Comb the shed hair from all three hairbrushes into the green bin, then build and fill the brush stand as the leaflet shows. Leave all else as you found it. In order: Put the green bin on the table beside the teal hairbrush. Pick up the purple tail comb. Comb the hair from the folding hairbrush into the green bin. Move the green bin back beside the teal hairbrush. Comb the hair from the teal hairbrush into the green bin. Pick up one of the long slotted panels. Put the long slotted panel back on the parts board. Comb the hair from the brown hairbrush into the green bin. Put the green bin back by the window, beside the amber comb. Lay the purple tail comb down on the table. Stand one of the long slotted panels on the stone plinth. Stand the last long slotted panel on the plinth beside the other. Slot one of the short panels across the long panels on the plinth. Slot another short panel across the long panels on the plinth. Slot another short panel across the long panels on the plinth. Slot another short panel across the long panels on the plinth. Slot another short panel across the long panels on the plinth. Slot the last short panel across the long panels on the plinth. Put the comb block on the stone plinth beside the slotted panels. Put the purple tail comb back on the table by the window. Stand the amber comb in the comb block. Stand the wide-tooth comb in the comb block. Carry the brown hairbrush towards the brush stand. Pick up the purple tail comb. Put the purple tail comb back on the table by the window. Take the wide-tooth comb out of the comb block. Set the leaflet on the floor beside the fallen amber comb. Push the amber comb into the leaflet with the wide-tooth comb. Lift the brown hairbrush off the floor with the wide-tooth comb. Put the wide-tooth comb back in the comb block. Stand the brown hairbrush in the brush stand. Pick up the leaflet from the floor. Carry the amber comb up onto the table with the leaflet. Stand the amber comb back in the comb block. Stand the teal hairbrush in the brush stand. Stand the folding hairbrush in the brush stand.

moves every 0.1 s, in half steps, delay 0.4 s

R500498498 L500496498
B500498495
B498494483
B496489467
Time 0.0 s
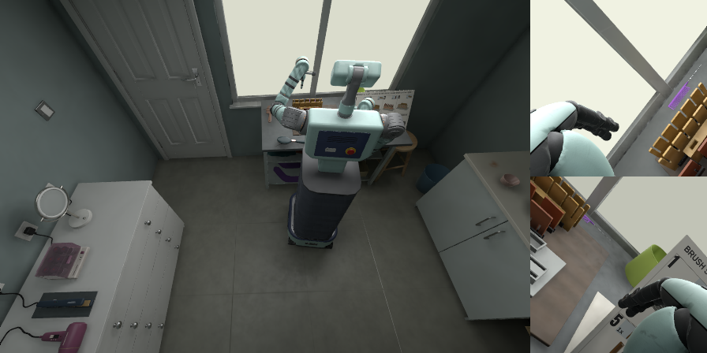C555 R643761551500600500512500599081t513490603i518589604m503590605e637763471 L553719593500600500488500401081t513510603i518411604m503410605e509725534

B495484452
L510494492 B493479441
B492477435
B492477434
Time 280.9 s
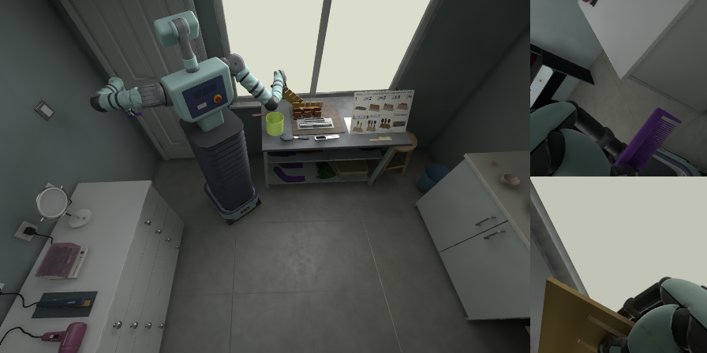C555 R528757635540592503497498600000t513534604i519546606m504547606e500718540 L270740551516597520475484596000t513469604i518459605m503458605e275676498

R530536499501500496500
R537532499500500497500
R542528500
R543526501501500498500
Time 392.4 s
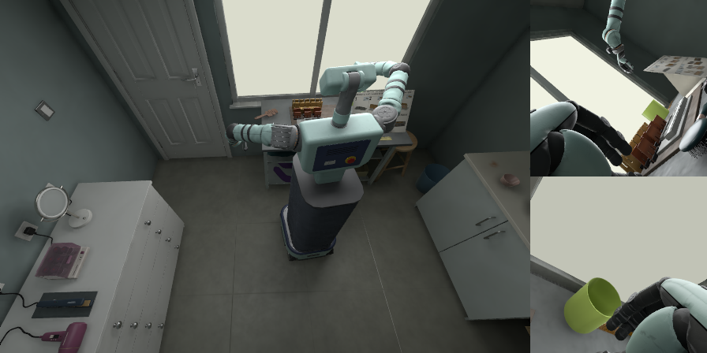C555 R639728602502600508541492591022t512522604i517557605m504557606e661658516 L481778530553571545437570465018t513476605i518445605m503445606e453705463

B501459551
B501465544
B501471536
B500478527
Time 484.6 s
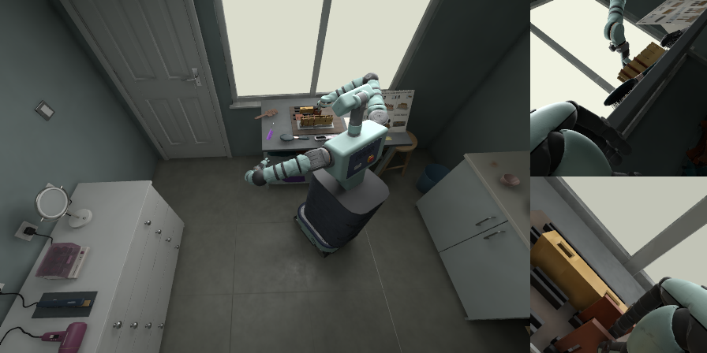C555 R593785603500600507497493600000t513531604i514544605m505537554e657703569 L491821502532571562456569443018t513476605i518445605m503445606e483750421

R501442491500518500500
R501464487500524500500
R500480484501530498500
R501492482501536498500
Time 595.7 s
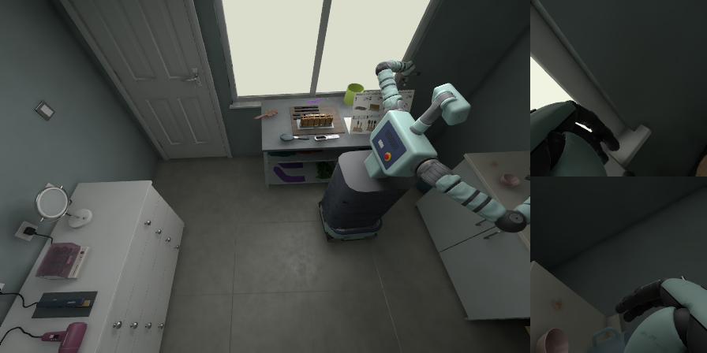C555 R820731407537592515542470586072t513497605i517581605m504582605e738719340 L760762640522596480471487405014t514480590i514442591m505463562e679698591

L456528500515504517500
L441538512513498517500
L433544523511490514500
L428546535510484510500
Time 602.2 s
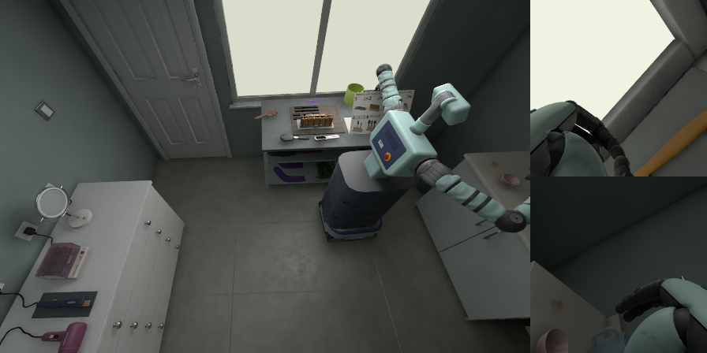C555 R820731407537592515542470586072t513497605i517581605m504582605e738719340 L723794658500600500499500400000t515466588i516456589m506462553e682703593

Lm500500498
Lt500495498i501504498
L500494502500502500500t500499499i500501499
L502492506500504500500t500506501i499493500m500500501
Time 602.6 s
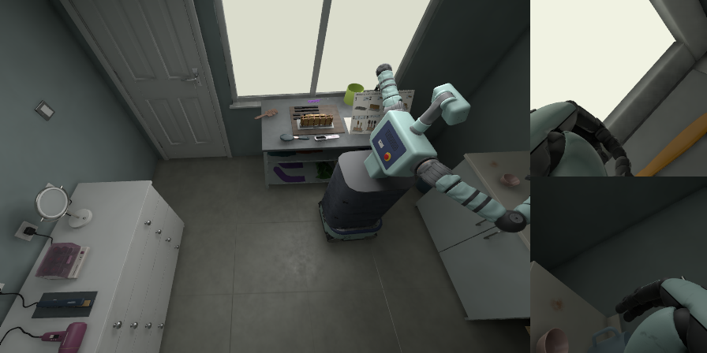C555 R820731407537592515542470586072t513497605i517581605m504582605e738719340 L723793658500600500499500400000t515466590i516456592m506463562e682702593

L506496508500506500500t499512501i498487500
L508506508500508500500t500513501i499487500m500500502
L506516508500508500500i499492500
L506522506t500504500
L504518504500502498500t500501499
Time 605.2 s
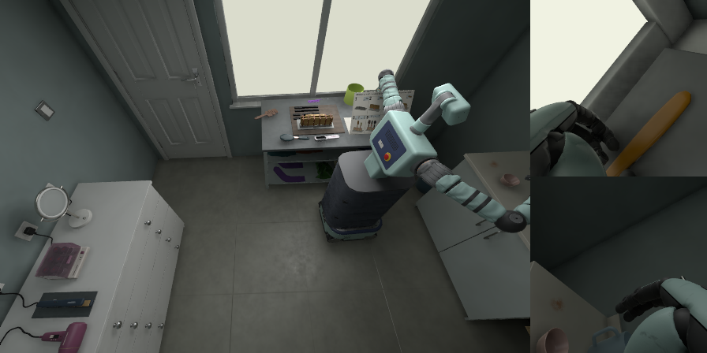C555 R820731407537592515542470586072t513497605i517581605m504582605e738719340 L726808661500600500491500400013t514479590i514443591m506463562e691713595

Lt500499500i500504501
Lt500498500i500504501
Lt500498500i500504501
Lt500502500i500500501
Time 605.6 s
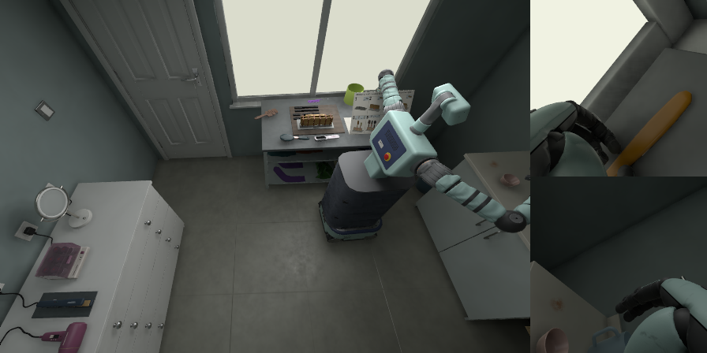C555 R820731407537592515542470586072t513497605i517581605m504582605e738719340 L726808661500600500491500400006t514474590i515447591m506463562e691713595

Lt500499499i500501499
Lt501497498i501502498m500500498
Lt501497499m500500497
Li500503499
Lm500500497
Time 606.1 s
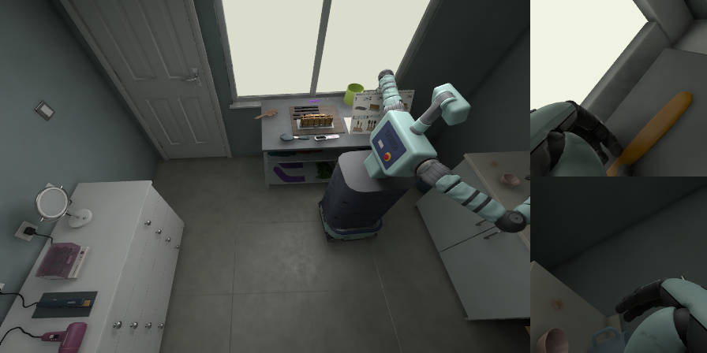C555 R820731407537592515542470586072t513497605i517581605m504582605e738719340 L726808661500600500492500400004t514474591i515450591m506463562e691713595

hold
Lm500500498
hold
hold
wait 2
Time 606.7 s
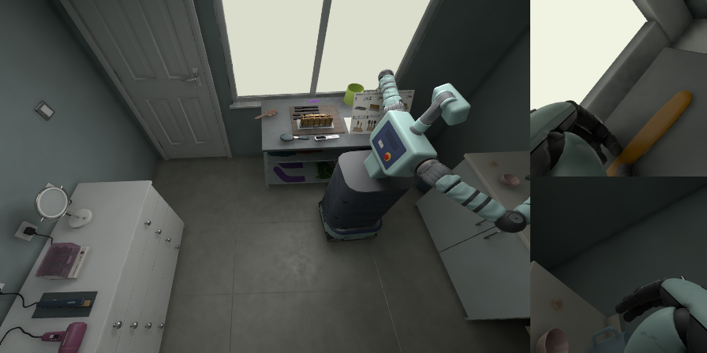C555 R820731407537592515542470586072t513497605i517581605m504582605e738719340 L726809661500600500491500400004t515473590i515451591m506463558e691713595

hold
L500496500
L500494500
L500490498
L500484498t500496499i501504499m500500499
L500480498
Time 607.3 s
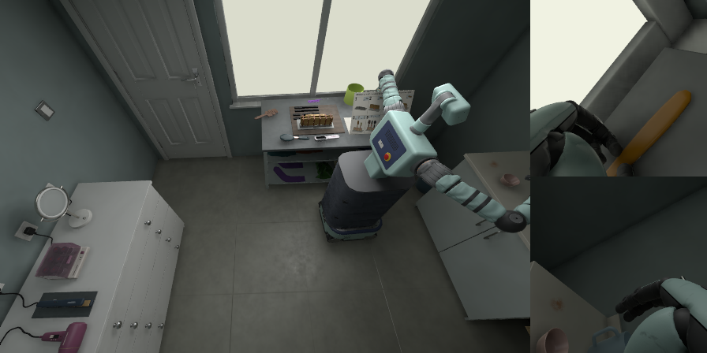C555 R820731407537592515542470586072t513497605i517581605m504582605e738719340 L726809661500600500491500400004t515473590i515451591m506463557e691713595

L500476498t500495498i501505498m500500498
L500474498t500494497i501506497m500500498
L500470498m500500498
L500466498m500499498
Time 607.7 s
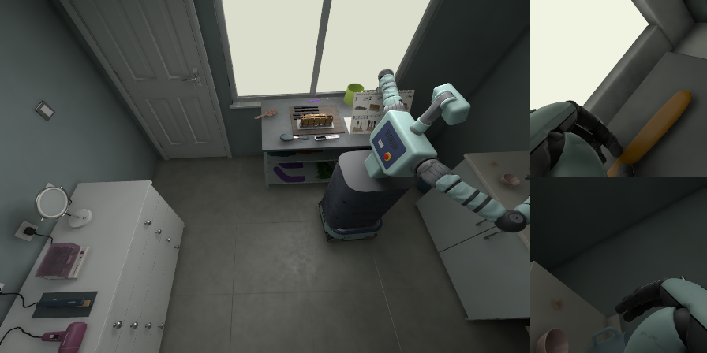C555 R820731407537592515542470586072t513497605i517581605m504582605e738719340 L726807661500600500491500400003t515473590i515451591m506463556e690712595

L500466498
L500466498
L498468500
L500474498
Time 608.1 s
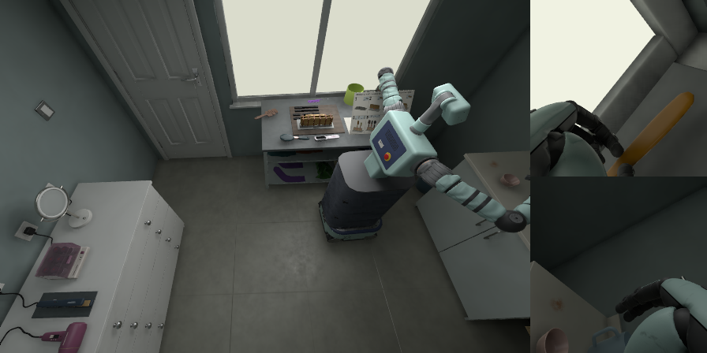C555 R820731407537592515542470586072t513497605i517581605m504582605e738719340 L727801661500600500491500400003t515473590i516451591m506463554e688709595

L500480498
L498484500
hold
hold
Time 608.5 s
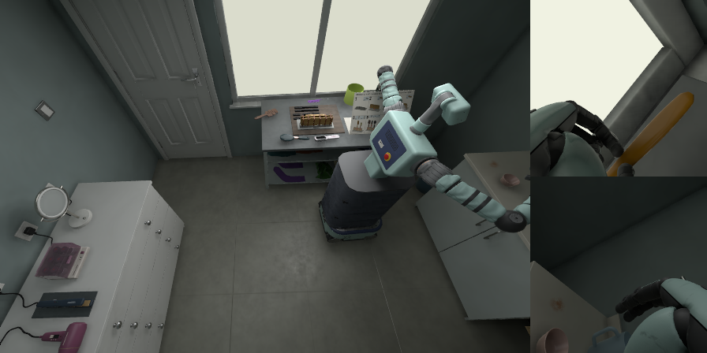C555 R820731407537592515542470586072t513497605i517581605m504582605e738719340 L727795661500600500491500400004t515473590i516451591m506462553e686706594

hold
L500492492500498500500
L503484482500496500500
L505476472498492500500
L508468462496488500500
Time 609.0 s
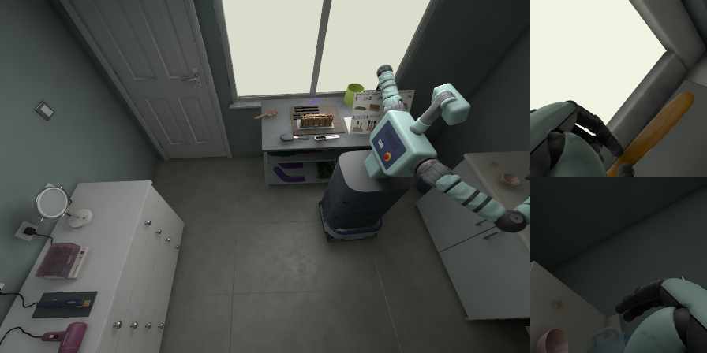C555 R820731407537592515542470586072t513497605i517581605m504582605e738719340 L727793661500600500491500400004t515473590i516451591m506462553e685704594

L510462454494486500500
L512458450492486500500
L512458446492486500500
L512458446492484502500
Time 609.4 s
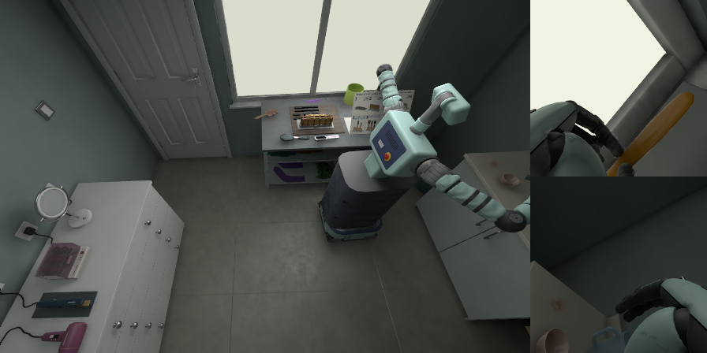C555 R820731407537592515542470586072t513497605i517581605m504582605e738719340 L728790658500600499495499400004t515473590i516451591m506462553e683702593

L512458446492484502500
L512458446492484502500e486494495
L512458446492484502500
L512456446492484500500
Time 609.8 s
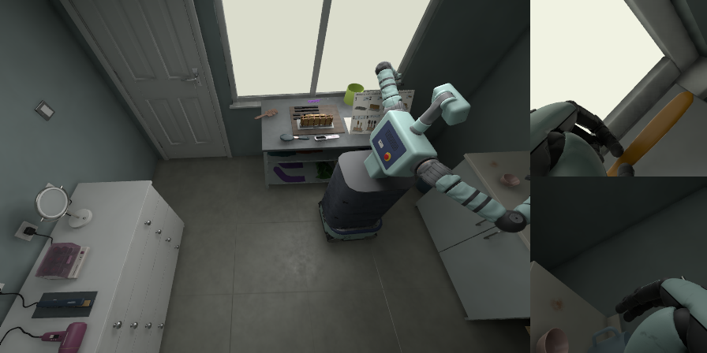C555 R820731407537592515542470586072t513497605i517581605m504582605e738719340 L730782648500600495505495400004t515473590i516451591m506462553e679697591

L512458448492486500500
L512458448492486502500
L510462452494486502500
L510468458494488502500
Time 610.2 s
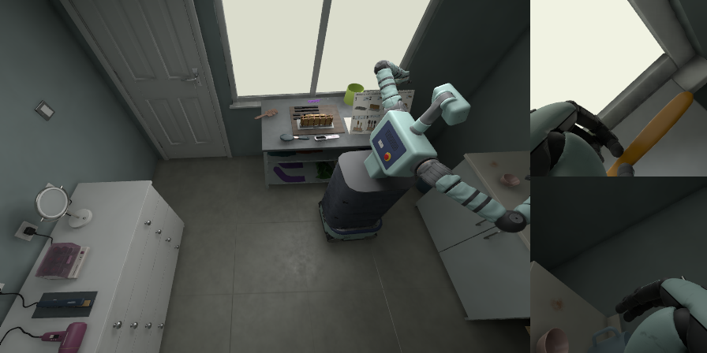C555 R820731407536592515542470586072t513497605i517581605m504582605e739719340 L734774636500599490518490402004t515473590i516451591m506462553e675695589

L507476468494492500500
L503484480496494500500
L500490490
hold
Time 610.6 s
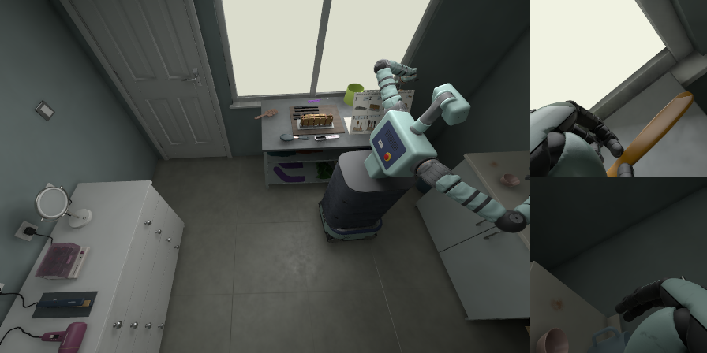C555 R820731407537592515542470586072t513497605i517581605m504582605e738719340 L736765625502599486528486405004t515473590i516451591m506462553e674693588

hold
hold
B499499504
B494497516
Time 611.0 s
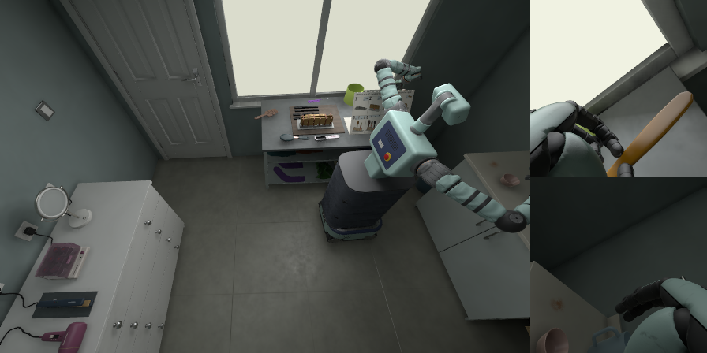C555 R820731407537592515542470586072t513497605i517581605m504582605e738719340 L738762620502599483533483407004t515473590i516451591m506462553e674692588

B488495532
B483492546
B479489557
B476488565
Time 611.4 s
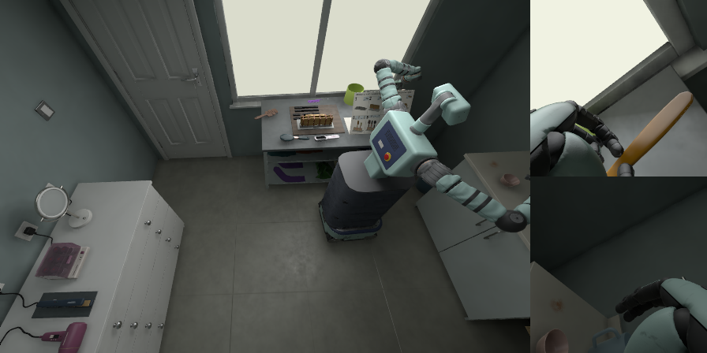C555 R820732409536592515541470586072t513497605i517581605m504582605e739719341 L736762621502598483534483407004t515473590i516451591m506462553e674692588

B476488567
B477488564
B480489557
B484492545
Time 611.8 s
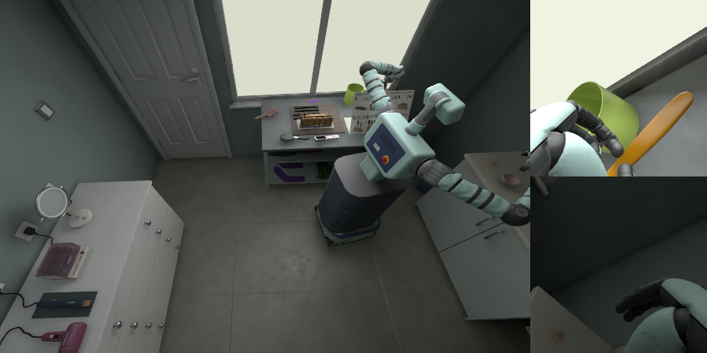C555 R818731427534592520528470591072t513497605i517581605m504582605e747719346 L703762624505598483547483414004t515473590i516451591m506462553e650692583

B489495530
L500498500 B495498515
B497501511
B495504521
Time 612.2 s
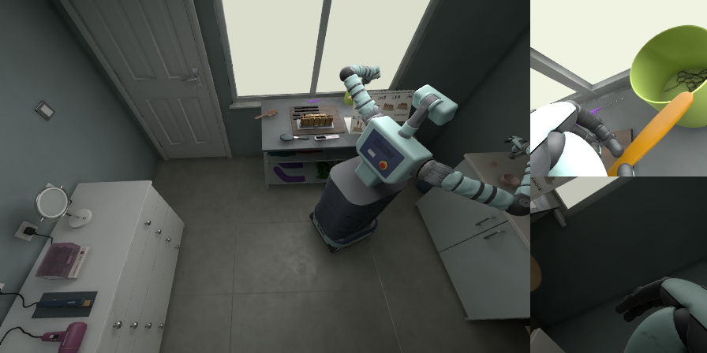C555 R813731449529592526510470595072t513497605i517581605m504582605e758719358 L663762622508598485562483424004t515473590i516451591m506462553e618692572

B491507537
B487510550
B485512560
B484512566
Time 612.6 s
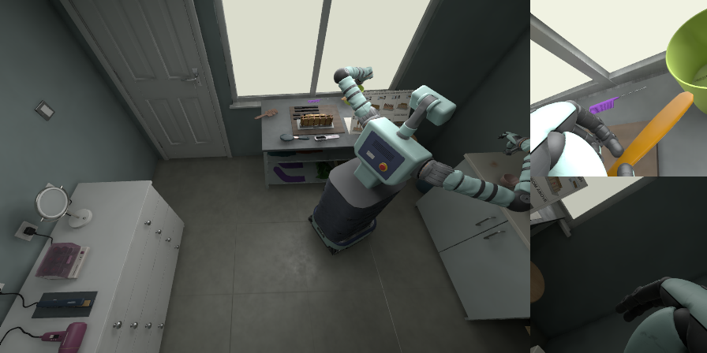C555 R811732457527592528505470595072t513497605i517581605m504582605e762719363 L652762621508599485567483427004t515473590i516451591m506462553e607693567

B483512566
B484512561
B487510552
B491507540
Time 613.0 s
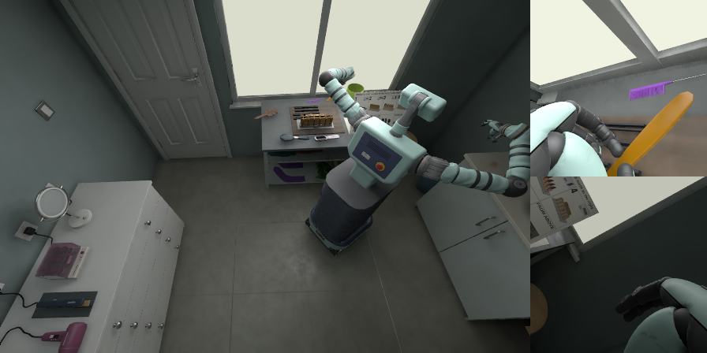C555 R799731484523592532489470595072t513497605i517581605m504582605e766719380 L615762619511599487577483439004t515473590i516451591m506462553e583692560

B494504524
hold
hold
hold
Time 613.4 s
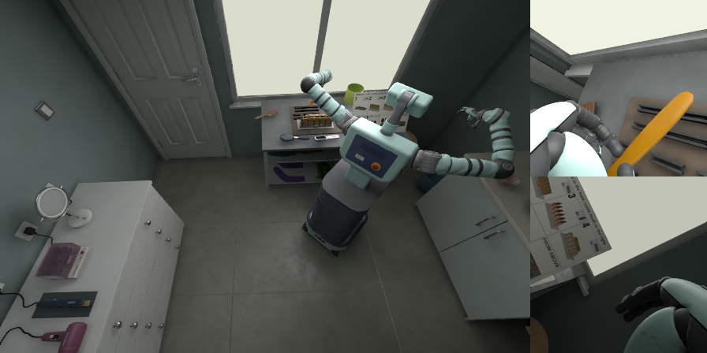C555 R782731510517592535473470592072t513497605i517581605m504582605e768719404 L578762612514598489587483453004t515473590i516451591m506462553e555692547

hold
hold
hold
hold
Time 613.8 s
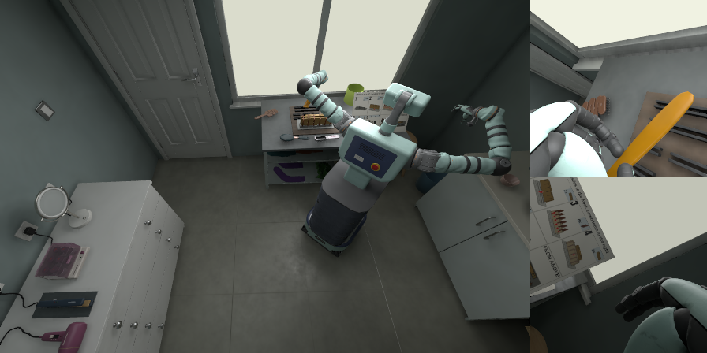C555 R780732514516592536471470591072t513497605i517581605m504582605e768719409 L573762610513599489588483456004t515473590i516451591m506462553e549692543

hold
R487502498503498503500t500501500i500499500m500499500 L504496490500496500500
R470508501507494507500t500507500i500493500m500493500 L512496480500490503500
R449516502512492513500t500511500i500489500m500488500 L519496468500484503500
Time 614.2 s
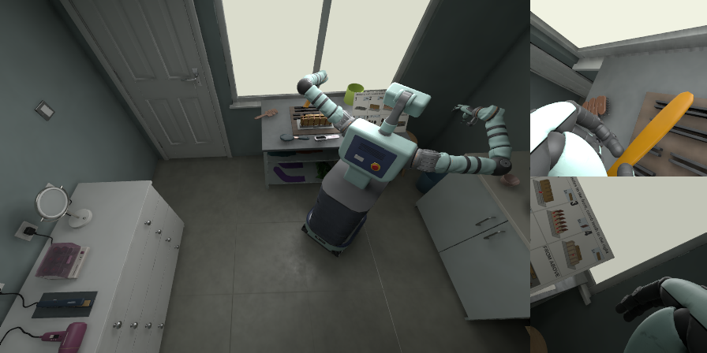C555 R780731514516592536471470591072t513497605i517581605m504582605e767719409 L573762610514598489588483456004t515473590i516451591m506462553e549692543

R429524504517488517500t500511500i500489500m500488500 L528496457498478504500
R414530505521484522500t500510500i501489500m500488500 L537494448498472504500
R406534506523482525500t500510500i501489500m500489500 L540496443500468506500
R402536508525482526500t500509500i500495500m500495500 L541496442498466507500
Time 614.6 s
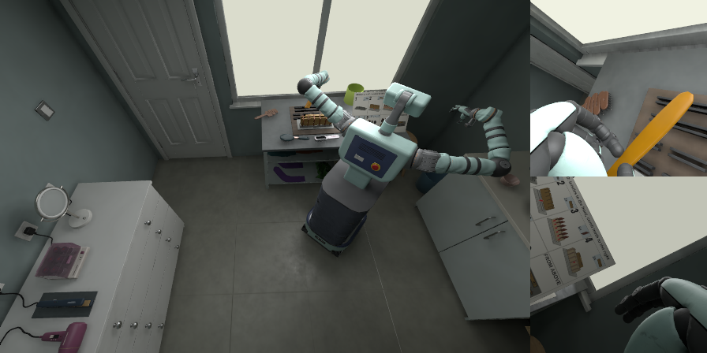C555 R775733514512591540470465589064t513501605i517577606m504578605e767720408 L575762608513599490590484460004t515473590i516451591m506462553e550692543

R401536509523482527500t500503500i500496500m500496500 L541496442497468506500
R399536510523482527500t500503500 L541496442497468506500
R399536510525482526500t500502499i500496499m500498499 L540496440497466506500
R401536509523482525500t500507499i500494499m500497499 L541498442498466504500
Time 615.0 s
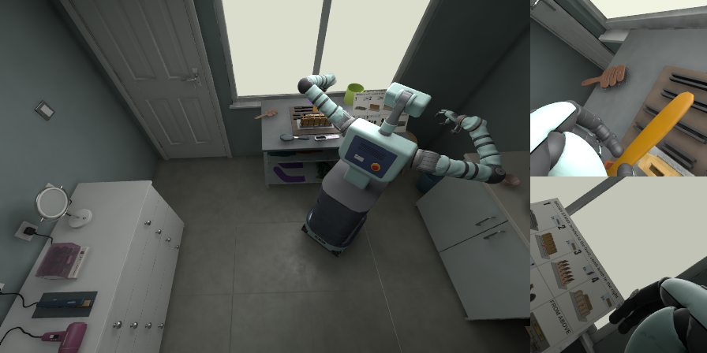C555 R756740516492584554467447578037t513513605i518563606m504563606e766729405 L583761596511599493597488481004t515473590i516451591m506462553e550692544

R401536509523482525500t500501500i499500500m499500500 L542498446498468504500
R401536509525482526500i500502500m500501500 L545502449496468504500
R399538510523482525500 L549510453496468504500
R399538510523482525500 L553514457497468503500
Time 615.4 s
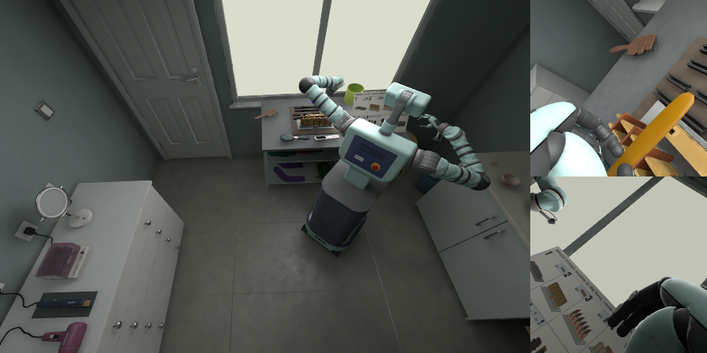C555 R733748519469569565470428563030t513518604i518560605m504560605e763747406 L592761584508600495600492506004t515473590i516451591m506462553e553694548

R401536512523482525500 L553518460497468503500
R401536512523482525500 L555520462497468503500
R399538510523482525500 L557520462499468501500e534538539
R401538512523482525500 L557518462499468501500
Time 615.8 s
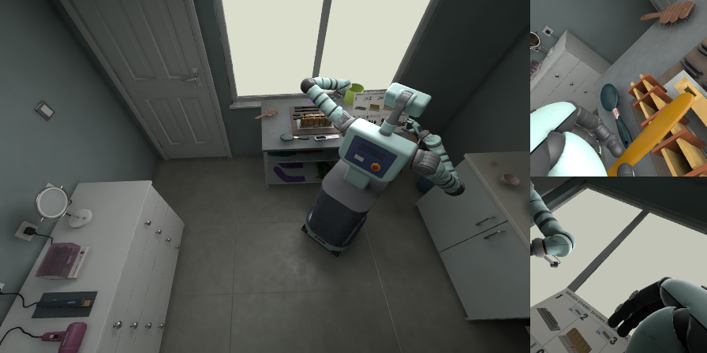C555 R710756522449549570478413545029t513518605i518560605m504561605e752772412 L602763574506600495596496529004t515473590i516451591m506462553e556700555

R404534512521480522500 L557518462497468503500t499495498i501507496
R418528512518482516500 L557520462497466503500
R436524511514486512500e454510533 L556518463499468501500
R459516506510490507500e481504524 L552516464497470500500
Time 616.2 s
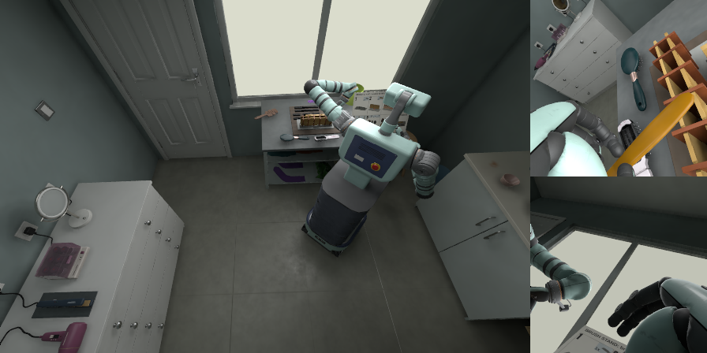C555 R688764525432525569491404526030t513518605i518561605m504561605e727793420 L614767566505600496586498551004t515473590i516451591m506462553e563708564

R479506501506494503500 L546514467497474500500
R492502500 L535510475499480501500
L523506484500488500500
L512500492499494499500
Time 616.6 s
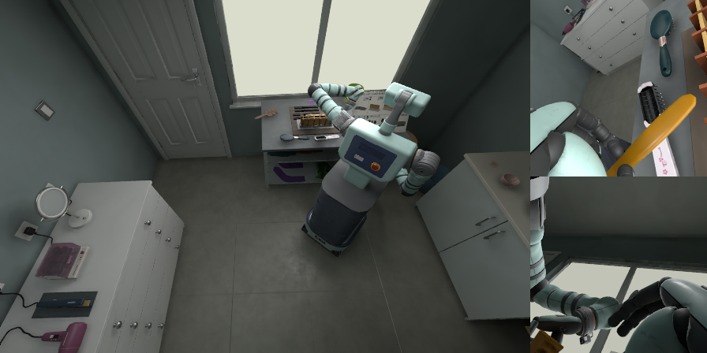C555 R671770528422507562501401513030t513518605i518561605m504561605e709800427 L626772558503600496571501570004t514473591i515452591m506462553e572719570

hold
hold
hold
hold
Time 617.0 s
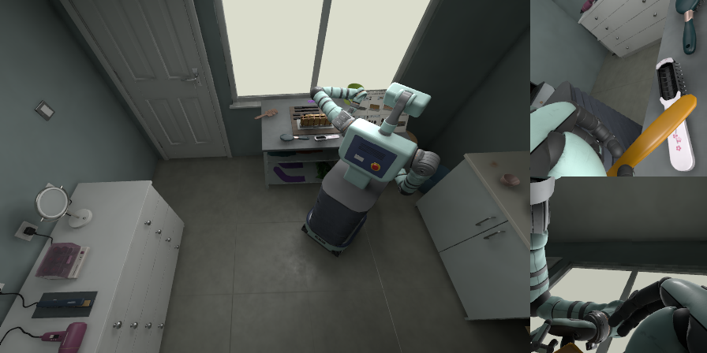C555 R669771528421506561502401512030t513518605i518561605m504561605e707800429 L633775554503600495562502579004t514474591i515452591m506462553e577726573

R503496497
R504498496
hold
hold
hold
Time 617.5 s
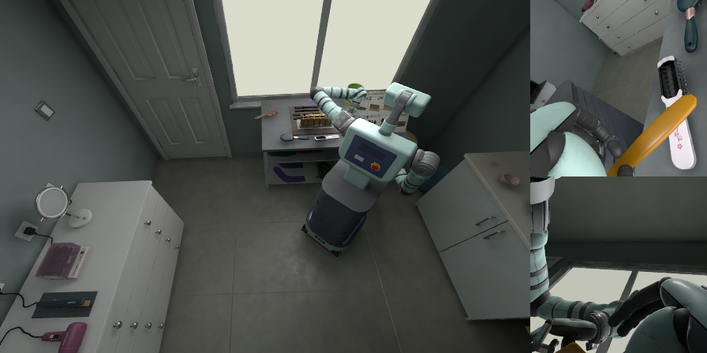C555 R669771528421506561502401512030t513518605i518561605m504561605e708800429 L633775554503600495561502579004t514474591i515452591m506462553e577727573

R493496501497500500500
R483494508494500503500
R473492515491502503500
R464494520491504503500
R463496522493502501500
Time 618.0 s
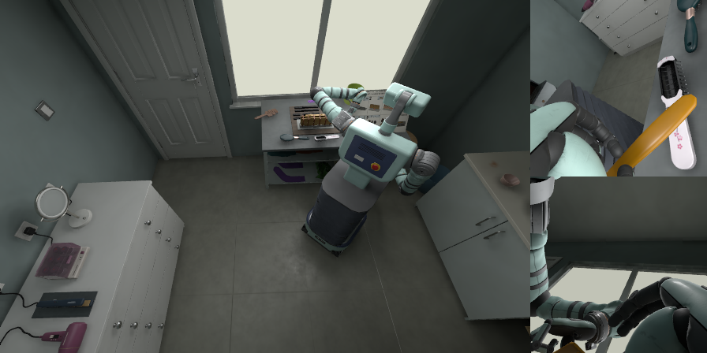C555 R670771528421506561502401512030t513518605i518561605m504561605e708800429 L633775554503600495561502579004t514474591i515452591m506462553e577727573

R466498522496500501500
R470498521
R474500519
R481500512
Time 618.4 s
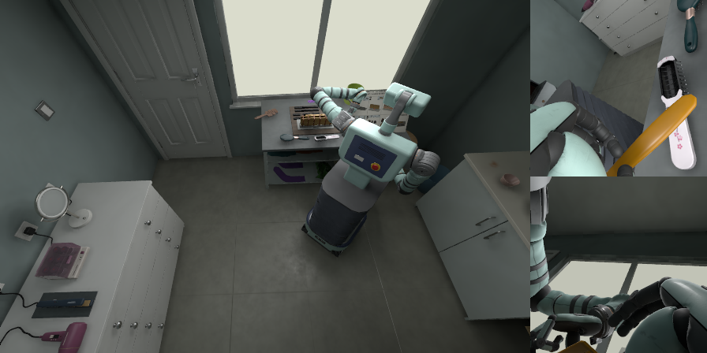C555 R664770532422508562503402517030t513518605i518561605m504561605e705800431 L633775554503600495561502579004t514474591i515452591m506462553e577727573

R487498507 Lt500493497i501506497
hold
hold
hold
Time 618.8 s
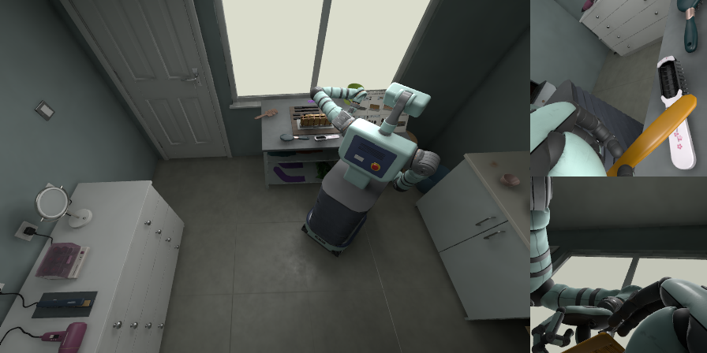C555 R657771537422509561504402519030t513518605i518561605m504561605e701800437 L633775554503600495561502579004t514474591i515452591m506462553e577727573

Rt500506500i500496501m500496501
hold
Rt500506500i500495500m500495500
Rt500505500i500493500m500494500
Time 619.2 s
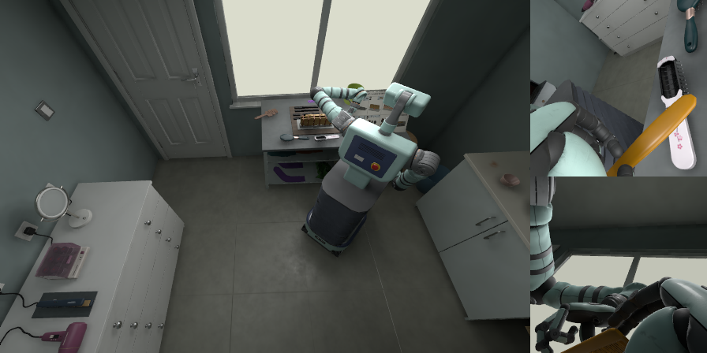C555 R656771538422509561504402519030t513518605i518561605m504561605e701800438 L633775554503600495561502579004t514473591i515452591m506462553e577727573

Rt500505500i500493500m500494500
Rt500505500i500494500m500495500
Rt500505500i500493500m500494500
Rt500505500i500493500m500494500
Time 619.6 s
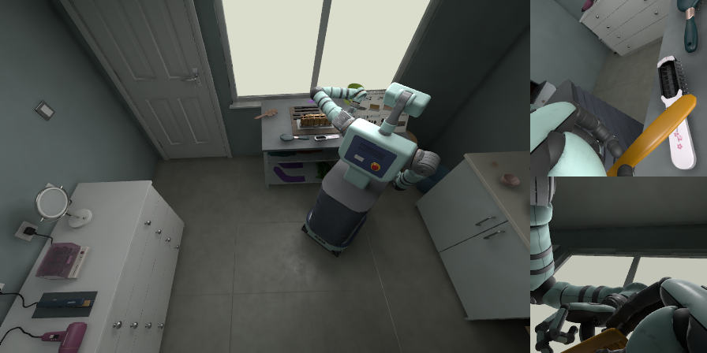C555 R656771538422509561504402519019t513524605i518556606m504556605e701800438 L633775554503600495561502579004t514473591i515452591m506462553e577727573

Rt500505500i500493500m500494500
Rt500505500i500495499m500494500
Rt500502499m500499499
Rt500507497i499495498m500499498
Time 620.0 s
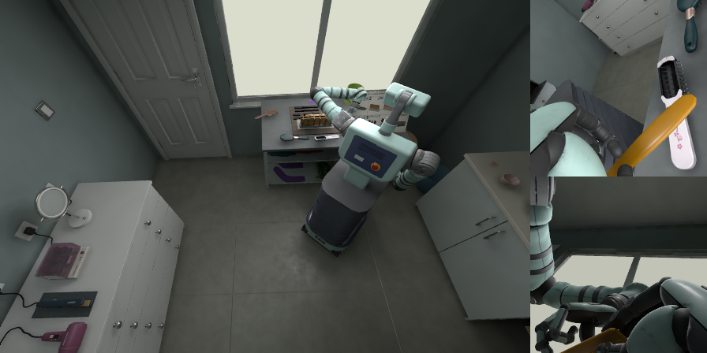C555 R656771538422509561504402519006t513530605i518548606m504549606e701800438 L633775554503600495561502579004t514473591i515452591m506462553e577727573

Rt501512495i499494498m500498498
Rt502514495
hold
Rm500497499
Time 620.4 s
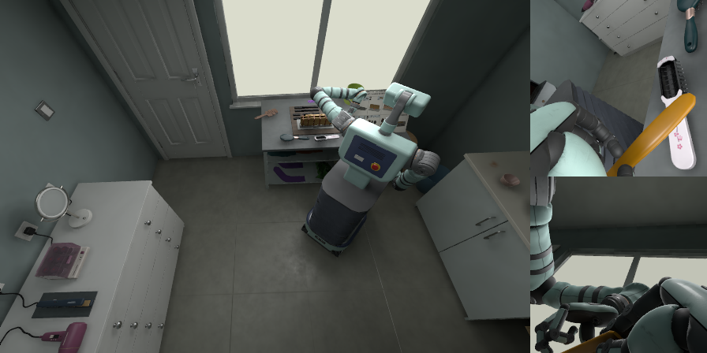C555 R656771538422509561504402519001t513531605i518543606m504545606e701800438 L633775554503600495561502579004t514473591i515452591m506462553e577727573

Rt502512496i500493497
hold
hold
Lt500497499i500503499
Lt501500500i500501500
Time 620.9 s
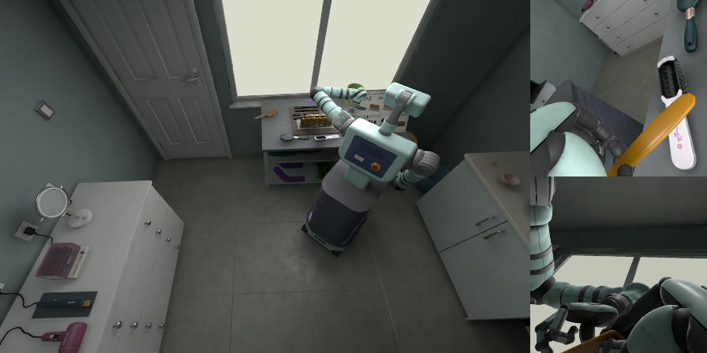C555 R656771538422509561504402519000t513532604i518543606m504545605e701800438 L633775554503600495561502579004t514473591i515451591m506462553e577727573

Lt500501500i500499500
Lt500502500i500498500
Lt500503500i500497500
Lt500506500i499492500m500501503
